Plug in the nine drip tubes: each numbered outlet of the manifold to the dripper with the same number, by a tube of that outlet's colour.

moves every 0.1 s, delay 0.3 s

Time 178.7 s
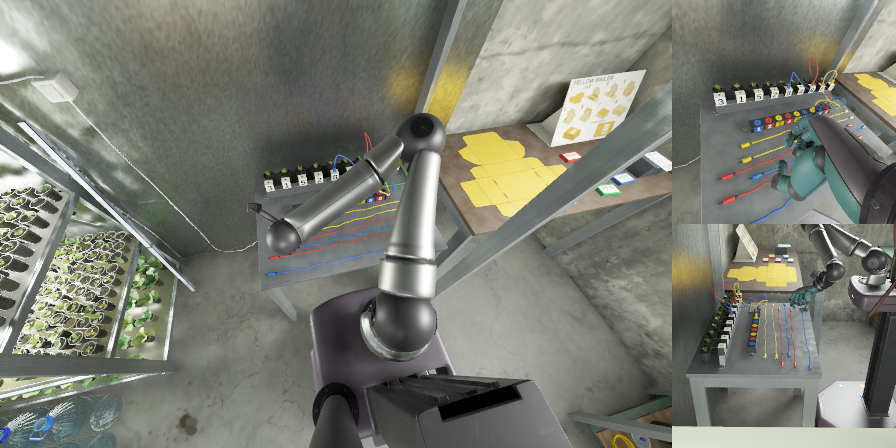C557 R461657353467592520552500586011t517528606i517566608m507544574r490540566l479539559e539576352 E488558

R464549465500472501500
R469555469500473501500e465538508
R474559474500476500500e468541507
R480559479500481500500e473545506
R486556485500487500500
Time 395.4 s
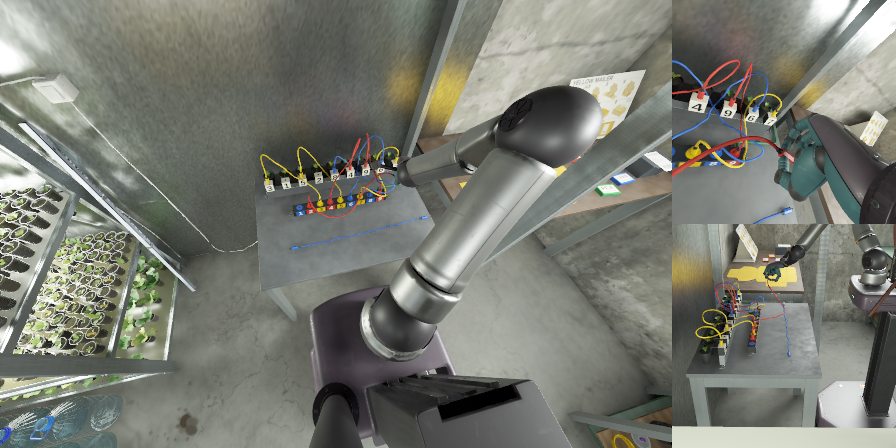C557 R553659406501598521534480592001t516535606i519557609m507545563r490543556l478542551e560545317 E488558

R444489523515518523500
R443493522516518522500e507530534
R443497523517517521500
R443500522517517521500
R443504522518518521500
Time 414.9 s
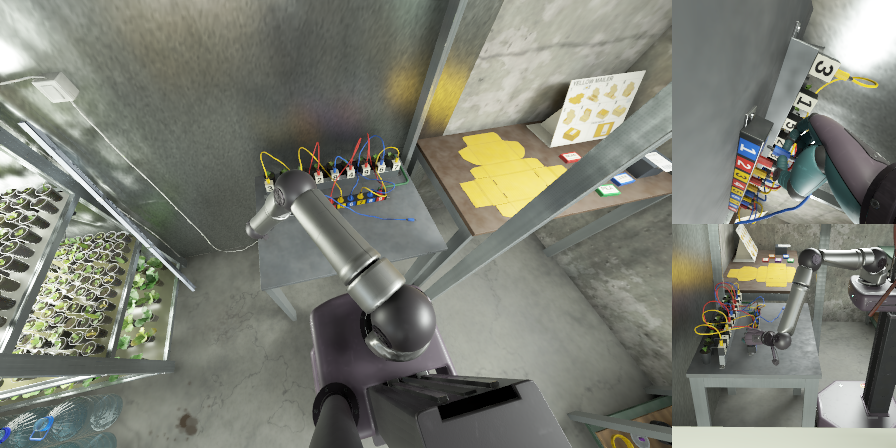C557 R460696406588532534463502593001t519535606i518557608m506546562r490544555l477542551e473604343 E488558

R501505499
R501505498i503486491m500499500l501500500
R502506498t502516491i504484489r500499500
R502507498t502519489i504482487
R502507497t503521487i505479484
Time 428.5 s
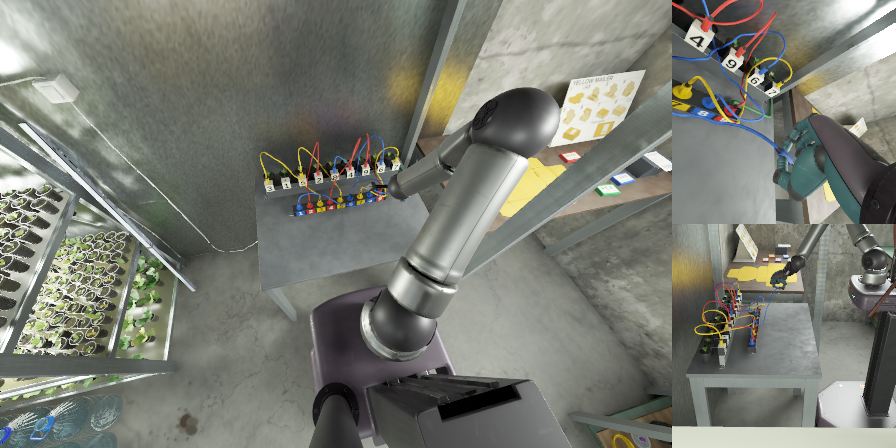C557 R561672397528596505526487596002t518534606i519556609m507545563r490543556l478542551e557549325 E488558

R435483517513510521500
R435486516512510522500
R435489517513509522500
R434492517513509521500
R433495517514509520500e493526532
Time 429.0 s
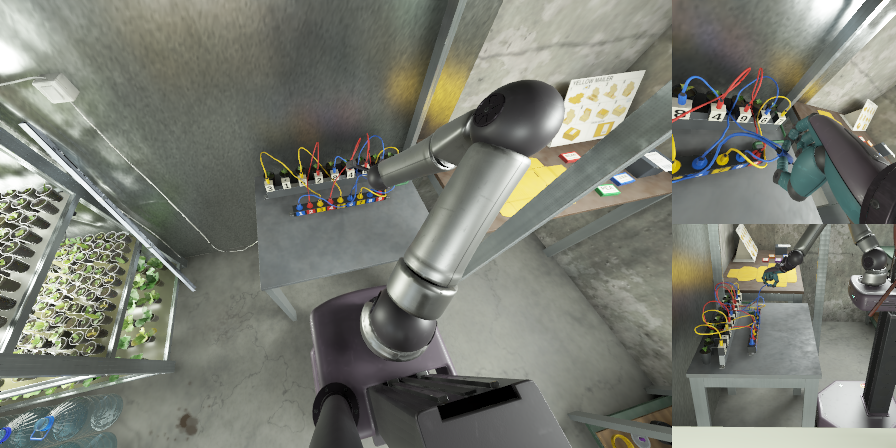C557 R536662405502598522545480587002t518534606i519556609m507545562r490543556l478542551e555547323 E488558

R433496517515509520500
R433499516515509520500
R433500517515510521500
R432503517514510522500
R432504517514510522500e469545538
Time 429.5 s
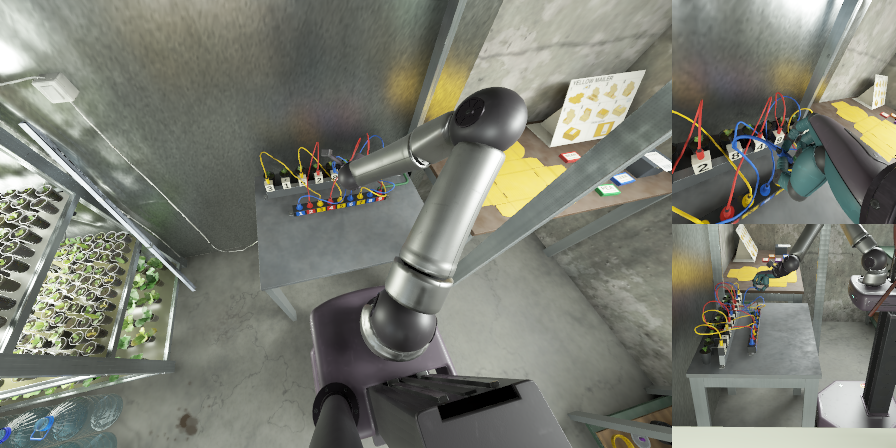C557 R511658413481590539560479577002t518534606i519556609m507545562r490543556l478542551e552555334 E488558

R433507517514511522500e464549537
R433509516514511522500e458552534
R433513516514512522500e450555530
R433516516514511520500e444558525
R434521516513510518500
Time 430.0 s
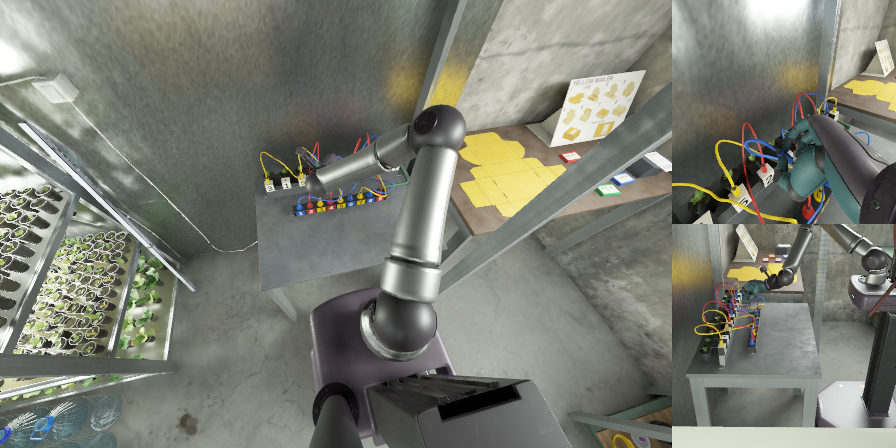C557 R481659423463570561577485563002t518534606i519556609m507545562r490543556l478542551e542571349 E488558

R437525515511509515500
R445533513508507511500
R456538511506505508500t502514492i503482486m500500501
R471537507t502517490i504479484
R484532504t503520488i505477481
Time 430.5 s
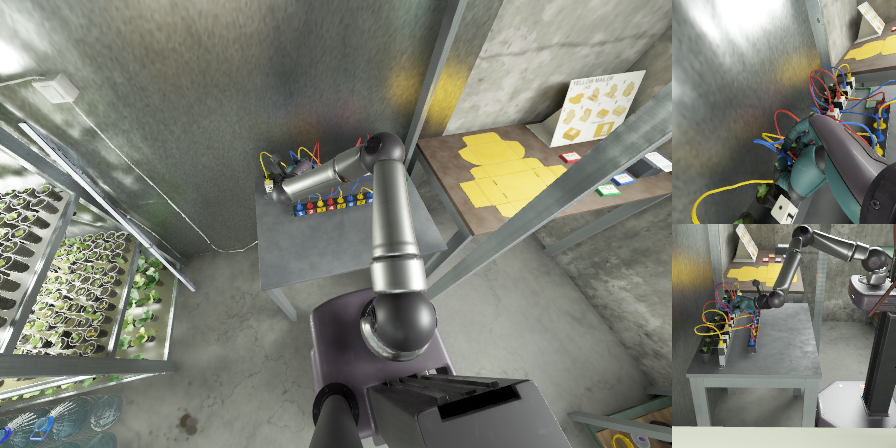C557 R457664430458548577587496549002t518534606i519556609m507545562r490543556l478542551e521593359 E488558

R494523502t503523486i506475479
R499516500t502519488i505478482m500500499
R500510499t501515492i504482486m500500498r500501499l500501499
R500506499t501511494i503484489m500500499
R501504499
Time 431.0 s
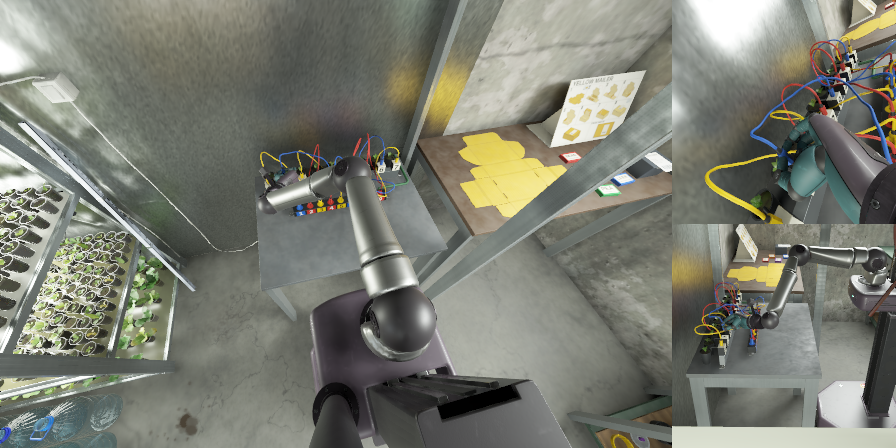C557 R442678435459539583590500544001t518534606i519555609m507545563r490543556l478542551e507609359 E488558

R501503500m500500501l500499500
hold
Ri503484488r500499501
hold
hold
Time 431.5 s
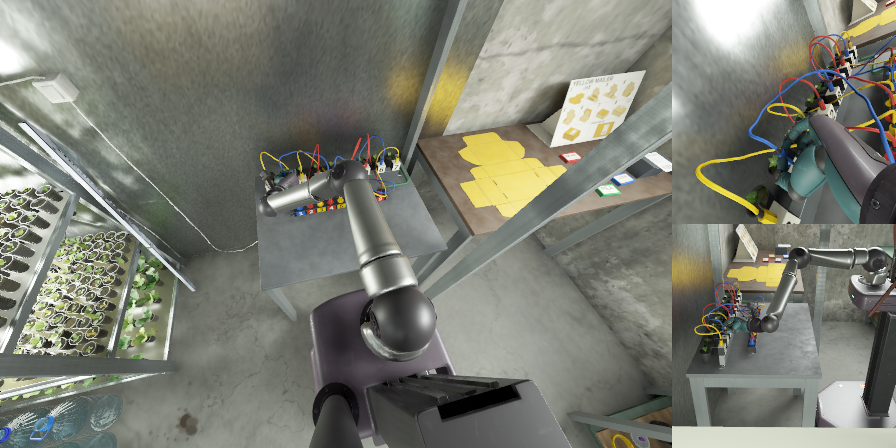C557 R442682435459539582590500544002t518534607i520555609m507545562r490544555l478543550e505612359 E488558

hold
hold
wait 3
R502498499
R503498499
hold
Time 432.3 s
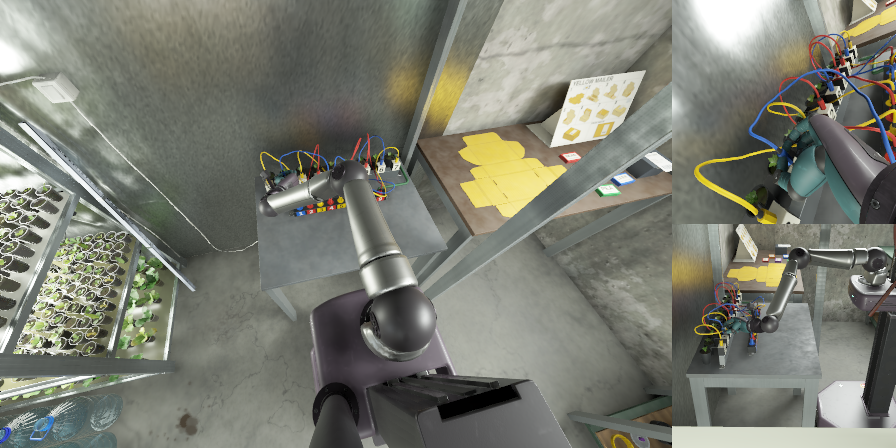C557 R442682435459539582590500544002t518533607i519555609m507545562r490543556l477542550e505612359 E488558

hold
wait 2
R501500499505500501500
R501502498509500502500
R500503497513500502500
R500503497514500503500
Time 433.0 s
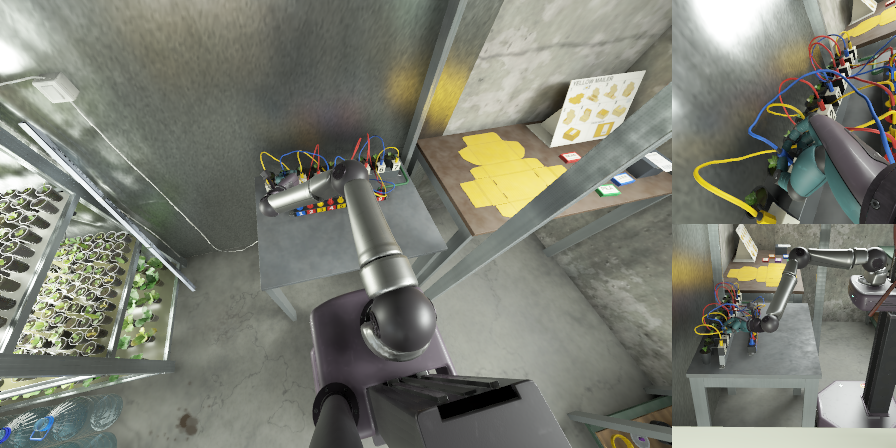C557 R442682435459539582590500544002t518533607i519555609m507545562r490543556l477542550e506611359 E488558

R501501498511500502500
hold
hold
R501499499
hold
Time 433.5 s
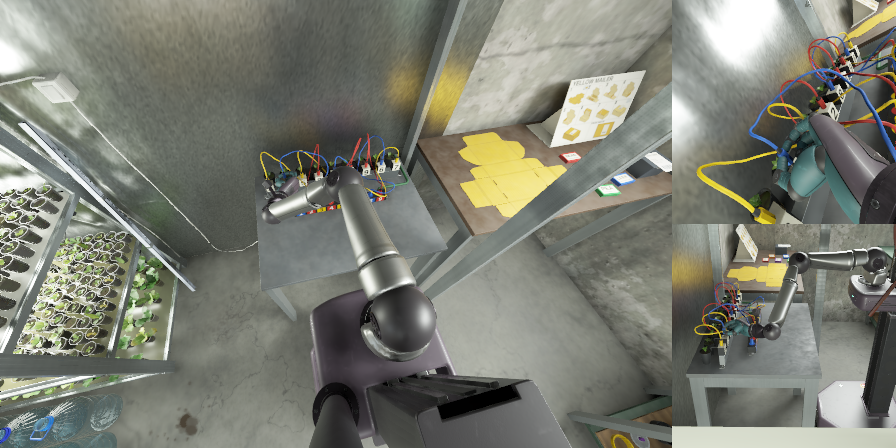C557 R442683434458525587590495544002t518533607i519555609m507545562r490543556l477542550e502616358 E488558

hold
R501501499
R501503500
R501505500
R501505499
R501505499
R501505499
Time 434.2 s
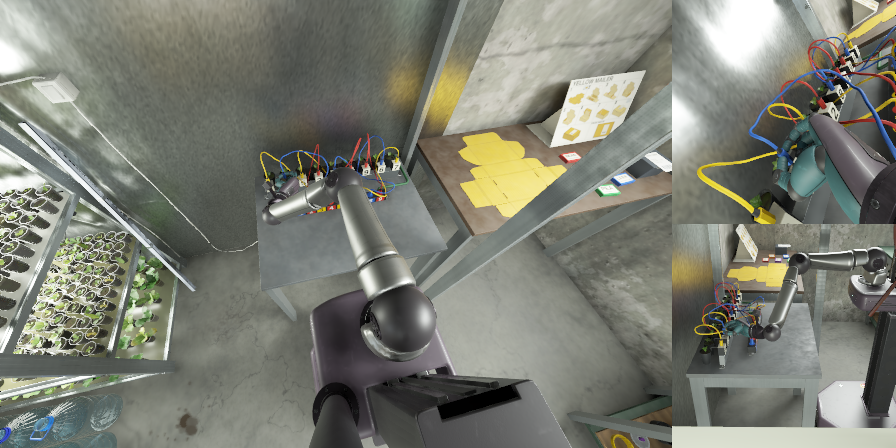C557 R442683434458524588590495544002t518533607i519555609m507545562r490543556l477542550e502617358 E488558

R501505499
R501506498t500512494i504482487l501500501
R501507498t501515492i505480484
R501507498t501518489i505478481
R501507498t502521488i506476479
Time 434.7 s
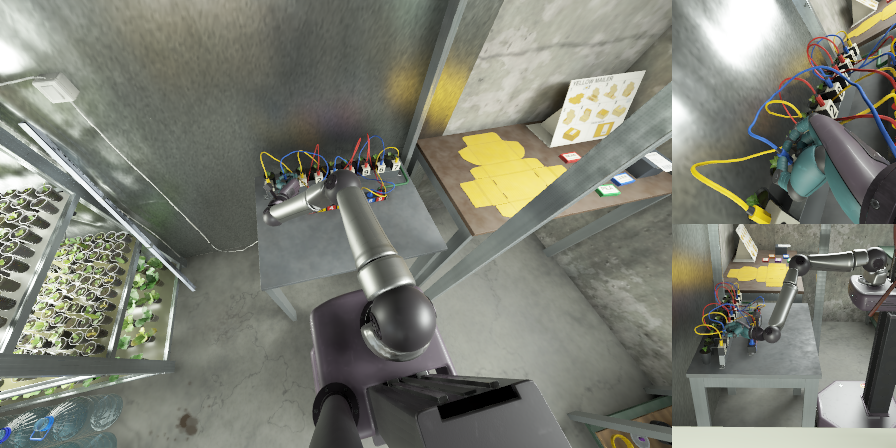C557 R442685435458523588590495544002t518533607i519555609m507545562r490543556l477542550e501619358 E488558

Rt502524485i507475476
Rt502526483i507473474
hold
hold
hold
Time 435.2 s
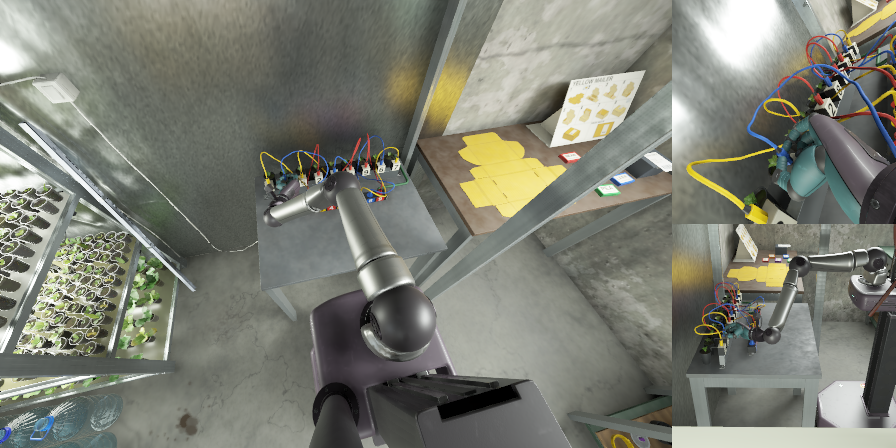C557 R442686435459523588590495544002t519534606i519555608m507545562r490543556l478542551e501620358 E488558

R499504497501500497500
R499504497502500494500
R498507496502500494500
R499510496
R499513496
R499516496
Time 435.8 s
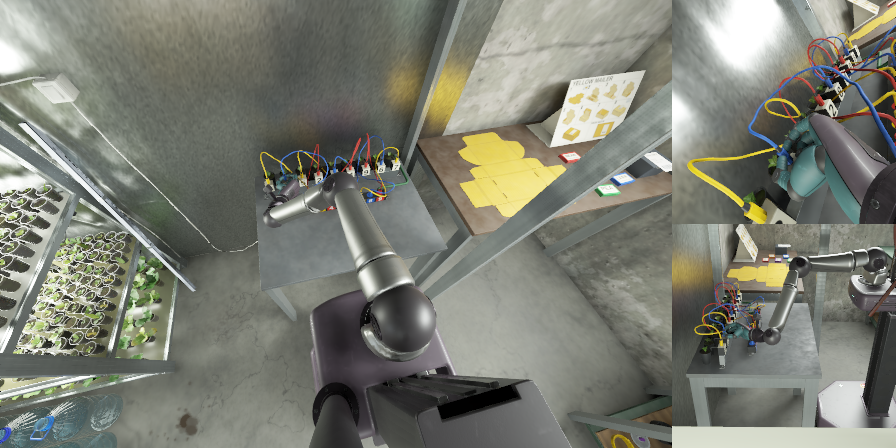C557 R442686435459523588590491544001t519534606i519556608m507545562r490543556l478542551e500620358 E488558

R498518495t502526481i506473477
R498520494
hold
R498514494
hold
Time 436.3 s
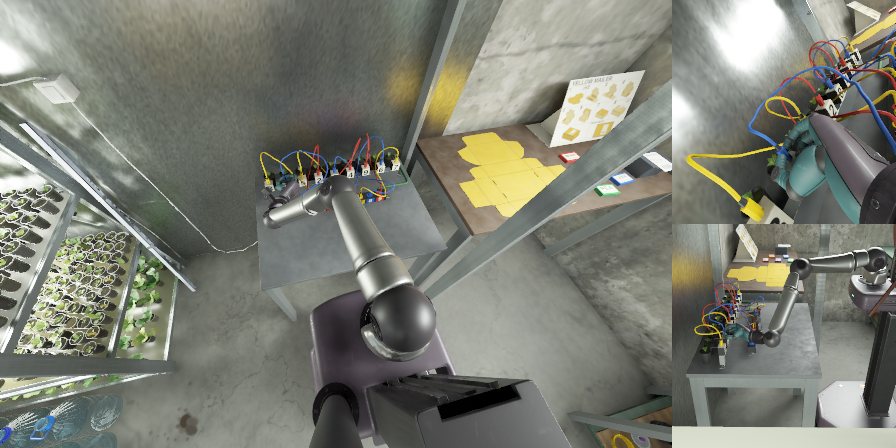C557 R441688435460523589589488543000t521536605i519557608m507545562r490543556l478542551e497622357 E488558

hold
R500505498t499519487i504477483
R502499501t499507496i501491495
R502497501t500499500i500501500
R502497499t500497500i500503500
R506495491t500495500i500505500
R510490482t497491501i499509499m500499505r500498503l500498504
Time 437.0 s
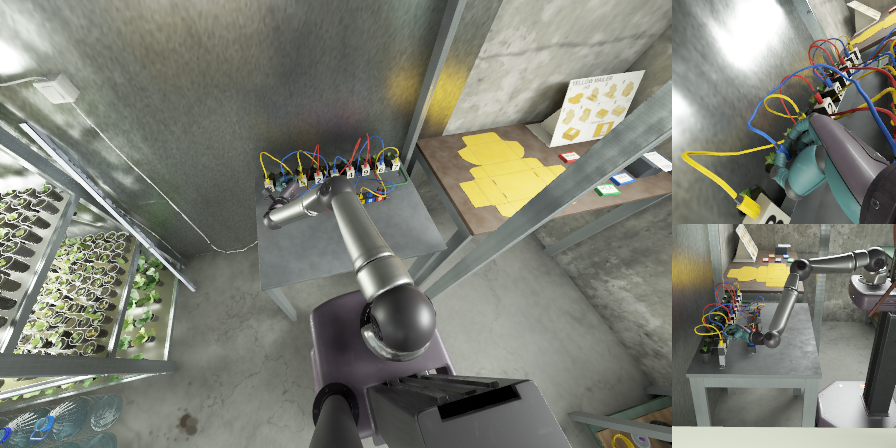C557 R441689435460524589589488543000t523536605i519557608m507546562r490543556l478542551e498623357 E488558

R516481469501499500500t496494501i499507499m500499506r500497504l500499503e518478507
R519471462500497500500t496498501i499503500m500500506r500499505l501498506e524469509
R520460459500492500500m500500506r500499503l501500503
R519451460500486500500i500499500m500499505r500500502l500500503
R518443463500480500500t499500500m500499504r500500502l500500502
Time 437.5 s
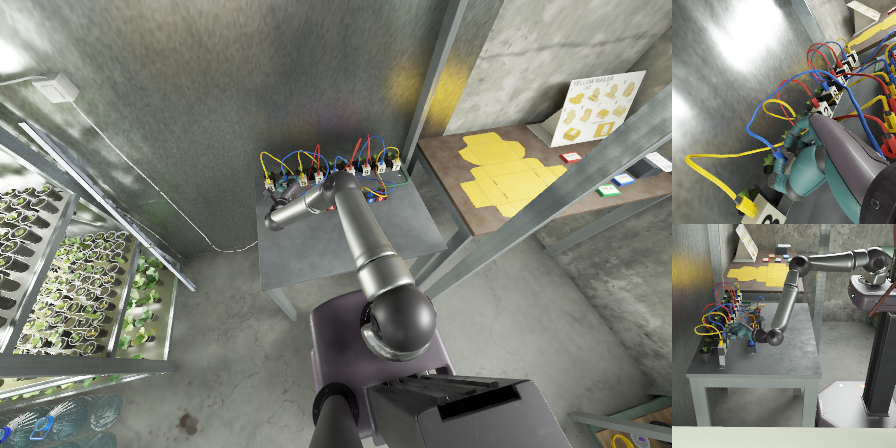C557 R443687431460524588589489544011t521528606i518565608m507545565r490542558l478540553e501619358 E488558

R516441465499477499500t499500500r500500502
R513445464493477496500m500500501r500500502
R512453461487479492500m500500501r500500502l501500501
R511464456483481488500r500500502
R511474454481482485500r500500502
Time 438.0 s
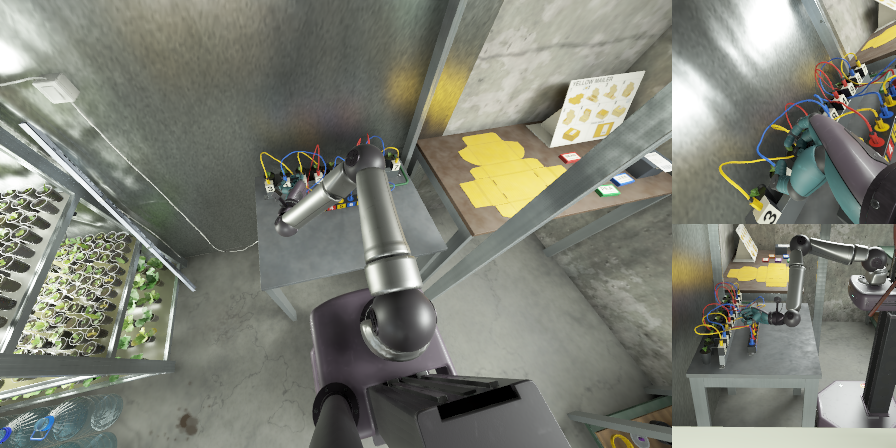C557 R449670416446524581581489557012t518528606i518566608m507544573r490541563l478540558e516597360 E488558

R511484452481482483500
R510490452482483482500e523445462
R510495454484485483500e515454464
R509497458487488485500
R507498465491492489500
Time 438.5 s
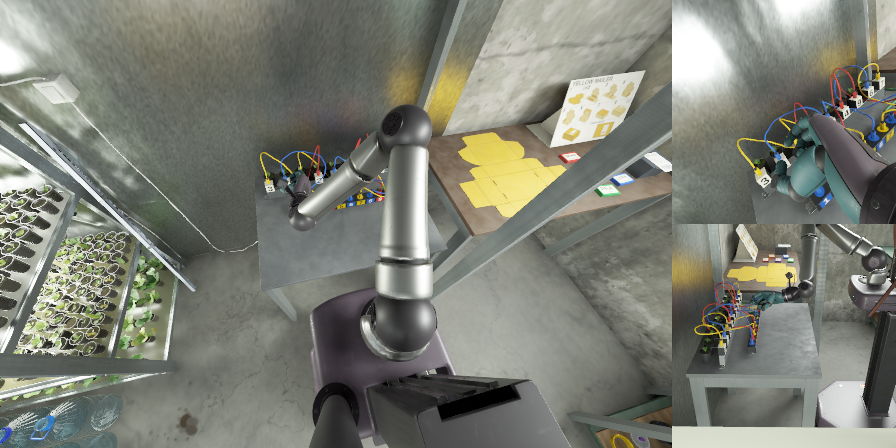C557 R453655397431549554559494581012t517528606i518566608m507544574r490540566l479540559e530568349 E488558

R506499472494495493500
R504499482
hold
hold
hold
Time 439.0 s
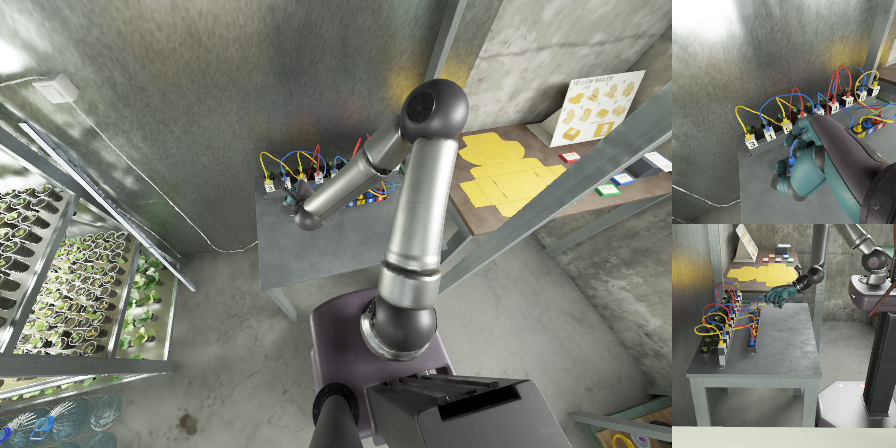C557 R456654380435569533545499589012t517528606i518566608m507544574r490540566l479540559e533552337 E488558

hold
hold
hold
hold
hold
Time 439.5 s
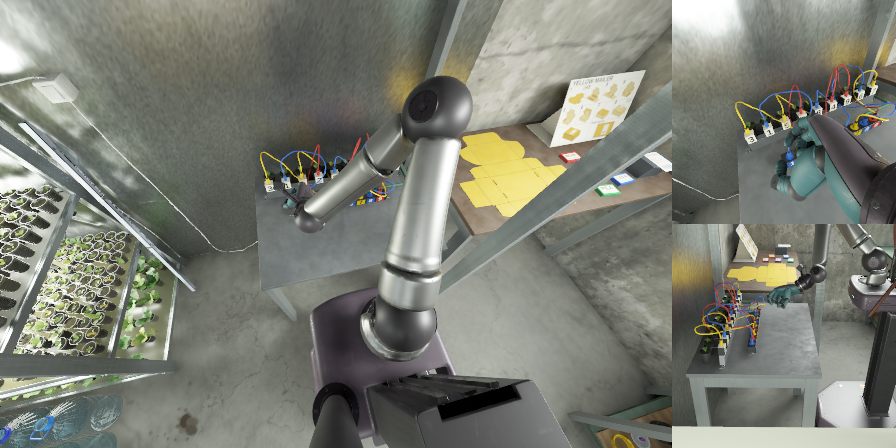C557 R456654378436570531544500590012t517528606i518566608m507544574r490540566l479540559e533551336 E488558

hold
hold
hold
hold
